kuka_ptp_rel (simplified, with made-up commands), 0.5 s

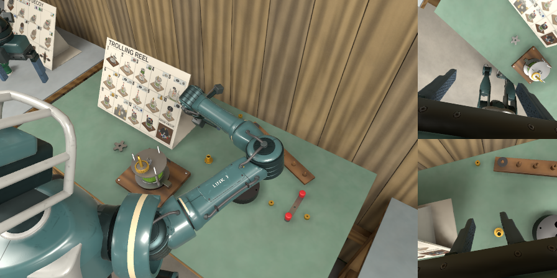R joints 102 53 -104 101 -109 79 80, 545 -304 152, 38 -22 -90, -49 -87 1, 46. L joints 147 33 -122 82 -46 102 -140, 438 208 415, 0 0 -100, 0 -100 0, 110. Torso joints 374. Base. Camera -223 -403 990, 64 9 -77, 11 -99 -3

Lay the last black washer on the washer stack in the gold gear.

R: PTP_REL {A1 -8.45, A2 -3.19, A3 0.56, A4 -28.67, A5 0.74, A6 -15.24, A7 -20.90}
L: PTP_REL {A1 -0.02, A2 0.01, A3 -0.01, A4 0.05, A5 -0.01, A6 -0.05, A7 0.01}
